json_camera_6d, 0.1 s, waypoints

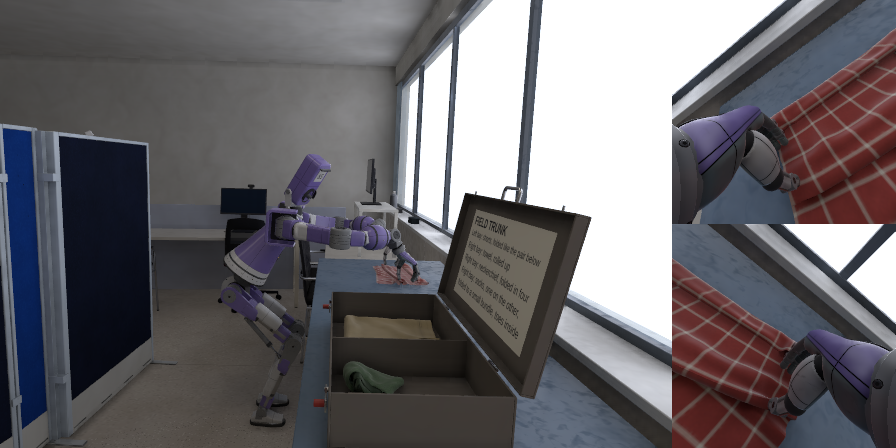R 339 262 2149, -13 98 12, 99 12 8, 48, tips 15 15 124, 21 79 125, 4 78 125, -12 78 121. L 309 219 2481, -14 98 11, -99 -13 -8, 48, tips 15 -15 125, 21 -77 126, 4 -78 125, -12 -77 121. Base. Camera 543, 3 -99 -12
{"right": {"position": [0.339, 0.262, 2.149], "rotation": [-0.064, -0.129, 0.990, 0.989, 0.125, 0.080], "gripper": 0.048, "thumb": [0.015, 0.015, 0.124], "index": [0.021, 0.079, 0.125], "middle": [0.004, 0.078, 0.125], "ring": [-0.012, 0.078, 0.121]}, "left": {"position": [0.309, 0.219, 2.481], "rotation": [0.068, 0.120, -0.990, -0.989, -0.126, -0.083], "gripper": 0.048, "thumb": [0.015, -0.015, 0.125], "index": [0.021, -0.077, 0.126], "middle": [0.004, -0.078, 0.125], "ring": [-0.012, -0.077, 0.121]}, "base": [0.000, 0.000, 0.000]}

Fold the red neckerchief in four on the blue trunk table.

{"right": {"position": [0.339, 0.271, 2.150], "rotation": [-0.063, -0.130, 0.989, 0.993, 0.090, 0.075], "gripper": 0.045, "thumb": [0.015, 0.020, 0.124], "index": [0.021, 0.076, 0.125], "middle": [0.004, 0.077, 0.125], "ring": [-0.012, 0.072, 0.121]}, "left": {"position": [0.309, 0.228, 2.482], "rotation": [0.067, 0.120, -0.990, -0.993, -0.092, -0.079], "gripper": 0.039, "thumb": [0.015, -0.023, 0.124], "index": [0.021, -0.071, 0.126], "middle": [0.004, -0.074, 0.125], "ring": [-0.012, -0.071, 0.121]}, "base": [0.000, 0.000, 0.000]}
